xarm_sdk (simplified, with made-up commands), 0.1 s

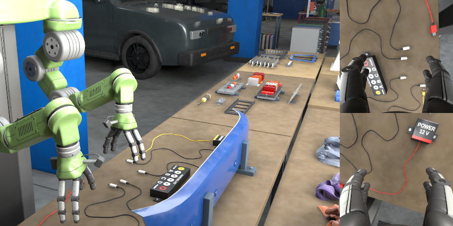R 414 -203 137, 6 11 -99, 30 -95 -9, 126, tips 18 -74 147, 18 74 147, -18 74 147, -18 -74 147. L 366 129 137, 4 -8 -100, -96 26 -6, 126, tips 18 74 147, 18 -74 147, -18 -74 147, -18 74 147. Base. Camera 1010 -989 705, -37 88 -31, 92 40 2
right.set_servo_cartesian([413.5, -203.3, 136.6, -174.7, -5.2, 17.1])
right.set_gripper_position(850)
right.move_thumb(18.4, -73.8, 146.7)
right.move_index(18.4, 73.6, 146.7)
right.move_middle(-18.4, 73.6, 146.7)
right.move_ring(-18.4, -73.6, 146.7)
left.set_servo_cartesian([365.5, 128.6, 137.0, -176.3, -3.9, -105.4])
left.set_gripper_position(850)
left.move_thumb(18.4, 74.0, 146.6)
left.move_index(18.4, -74.1, 146.5)
left.move_middle(-18.4, -74.1, 146.5)
left.move_ring(-18.4, 74.1, 146.5)
base.move(0.0, 0.0, 0.0)

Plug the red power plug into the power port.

right.set_servo_cartesian([415.3, -198.1, 136.2, -175.3, -5.6, 20.2])
right.move_thumb(18.4, -68.8, 146.7)
right.move_index(18.4, 68.6, 146.7)
right.move_middle(-18.4, 68.6, 146.7)
right.move_ring(-18.4, -68.6, 146.7)
left.set_servo_cartesian([374.5, 128.9, 134.6, -175.0, -3.3, -107.0])
base.move(-0.1, 0.1, 0.0)
